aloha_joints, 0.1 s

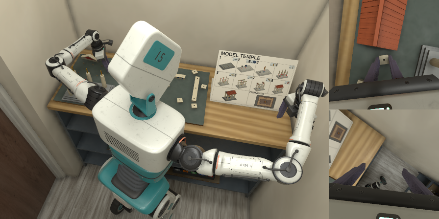R joints 124 70 -99 84 -85 111 -127, 442 -492 1119, 7 -6 -100, -64 -76 0, 128. L joints 53 85 -56 79 98 -80 -56, 420 570 896, 14 -15 -98, -73 -68 0, 30. Torso joints 360. Base. Camera -369 -391 2030, 51 34 -79, 57 -82 2
[0.917, 1.490, -0.969, 1.372, 1.703, -1.391, -0.977, 0.23, 2.168, 1.225, -1.731, 1.464, -1.491, 1.934, -2.216, 1.00, 0.360, 0.000, 0.000, 0.000]

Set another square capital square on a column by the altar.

[0.947, 1.546, -0.932, 1.420, 1.715, -1.452, -0.902, 0.15, 2.168, 1.226, -1.731, 1.465, -1.491, 1.935, -2.216, 1.00, 0.360, 0.000, 0.000, 0.000]
